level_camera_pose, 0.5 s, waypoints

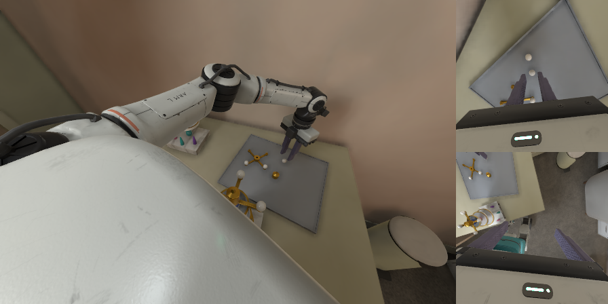R 308 89 -24, 0 100 0, 71 0 -70, 128. L 256 502 426, 0 100 0, 49 0 -87, 32. Base. Head 45 49. Camera 563, 0 75 66, 100 0 0
R577522244500600500571500430128 L564625357500600500549500413032 B500500500 E500500

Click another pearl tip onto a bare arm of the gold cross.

L564634357
